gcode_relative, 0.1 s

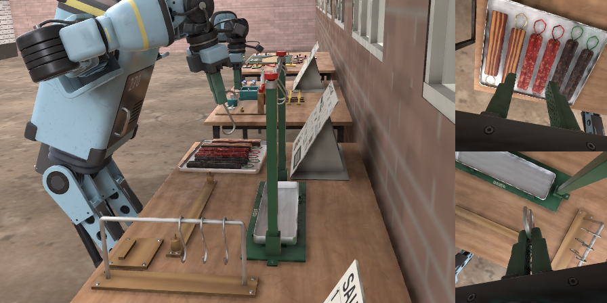R 428 -395 368, 21 14 -97, 59 -81 1, 4. L 368 354 274, 0 1 -100, 0 -100 -1, 40. Base. Camera 617 -1490 576, -15 95 -29, 99 15 -4

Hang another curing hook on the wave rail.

T1 G91 G1 X4.4 Y21.0 Z5.4 A0.3 B-0.1 C-3.7 S0.1
